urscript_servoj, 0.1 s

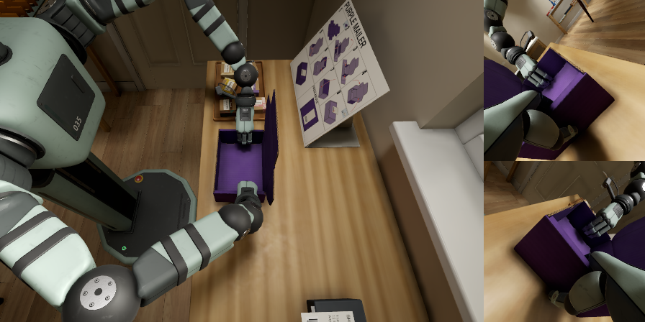R joints 90 40 69 85 38 -25 -124, 508 -133 794, 1 2 -100, 6 100 2, 12, tips 13 26 104, 19 50 104, 3 52 103, -10 52 101. L joints 112 17 22 87 -15 -30 -89, 503 77 811, -1 -5 -100, -1 100 -5, 3, tips 12 -32 103, 16 -48 104, 5 -49 104, -10 -50 101. Torso joints 687. Base. Camera 501 -372 1476, 0 48 -88, 100 -1 0
servoj([1.5753, 0.7048, 1.2007, 1.4842, 0.6557, -0.4436, -2.1655]) # right
rq_move(217) # right
set_thumb([0.013, 0.026, 0.104]) # right
set_index([0.019, 0.050, 0.104]) # right
set_middle([0.003, 0.052, 0.103]) # right
set_ring([-0.010, 0.052, 0.101]) # right
servoj([1.9495, 0.3008, 0.3838, 1.5250, -0.2556, -0.5251, -1.5473]) # left
rq_move(244) # left
set_thumb([0.012, -0.032, 0.103]) # left
set_index([0.016, -0.048, 0.104]) # left
set_middle([0.005, -0.049, 0.104]) # left
set_ring([-0.010, -0.050, 0.101]) # left
set_torso([0.687])
set_base([0.000, 0.000, 0.0000])

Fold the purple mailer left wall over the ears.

servoj([1.5741, 0.7042, 1.2003, 1.4831, 0.6550, -0.4436, -2.1663]) # right
rq_move(183) # right
set_thumb([0.013, 0.022, 0.104]) # right
set_index([0.018, 0.060, 0.105]) # right
set_middle([0.003, 0.055, 0.104]) # right
set_ring([-0.010, 0.056, 0.102]) # right
servoj([1.9495, 0.3012, 0.3843, 1.5255, -0.2551, -0.5228, -1.5455]) # left
rq_move(255) # left
set_thumb([0.017, -0.063, 0.086]) # left
set_index([0.017, -0.028, 0.094]) # left
set_middle([0.004, -0.039, 0.099]) # left
set_ring([-0.010, -0.045, 0.099]) # left
set_base([0.000, 0.000, 0.0001])
